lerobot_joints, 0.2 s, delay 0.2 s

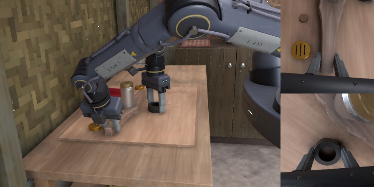R joints -18 51 -6 99 -24 37 -5, 468 -88 24, 0 0 -100, 64 -77 0, 57. L joints 15 66 25 65 -15 57 -92, 590 96 26, -8 -50 -86, -99 16 0, 29. Torso joints 520. Base. Camera 378 867 390, 14 -94 -31, -99 -14 -5
{"right_j1.pos": -18.0, "right_j2.pos": 51.4, "right_j3.pos": -6.2, "right_j4.pos": 99.2, "right_j5.pos": -24.4, "right_j6.pos": 37.1, "right_j7.pos": -5.4, "right_grip.pos": 52, "left_j1.pos": 14.9, "left_j2.pos": 66.0, "left_j3.pos": 24.7, "left_j4.pos": 65.4, "left_j5.pos": -15.3, "left_j6.pos": 57.0, "left_j7.pos": -92.4, "left_grip.pos": 26, "t1.pos": 519.5, "forward.pos": 0.0, "left.pos": 0.0, "turn_left.pos": 0.0}

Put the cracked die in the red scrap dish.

{"right_j1.pos": -18.2, "right_j2.pos": 50.5, "right_j3.pos": -6.0, "right_j4.pos": 99.2, "right_j5.pos": -24.2, "right_j6.pos": 38.0, "right_j7.pos": -5.5, "right_grip.pos": 64, "left_j1.pos": 14.9, "left_j2.pos": 66.0, "left_j3.pos": 24.7, "left_j4.pos": 65.3, "left_j5.pos": -15.3, "left_j6.pos": 57.1, "left_j7.pos": -92.4, "left_grip.pos": 0, "t1.pos": 519.7, "forward.pos": -0.1, "left.pos": -0.2, "turn_left.pos": 0.0}
